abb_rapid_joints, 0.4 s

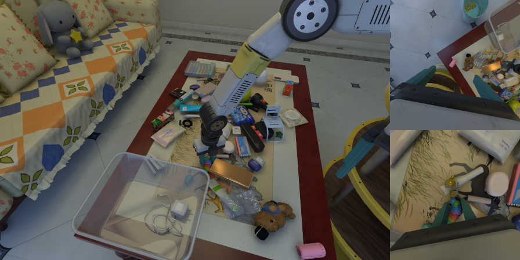R joints 42 80 4 69 -35 26 88, 538 -523 524, -2 -8 -100, -99 14 0, 35. L joints -32 34 -1 109 -11 42 40, 505 -91 920, 0 0 -100, 0 -100 0, 110. Camera 838 -101 1243, -34 -60 -72, -87 50 0
T_ROB_R: MoveAbsJ [42.4,80.1,3.7,69.4,-35.4,25.8,87.6], vmax, fine, tool0;
T_ROB_R: g_MoveTo 34.6;
T_ROB_L: MoveAbsJ [-31.9,34.3,-0.9,108.7,-11.1,42.2,39.7], vmax, fine, tool0;
T_ROB_L: g_MoveTo 110.0;

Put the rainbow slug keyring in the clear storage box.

T_ROB_R: MoveAbsJ [42.5,80.0,3.6,69.7,-35.5,25.2,87.6], vmax, fine, tool0;
T_ROB_R: g_MoveTo 31.8;
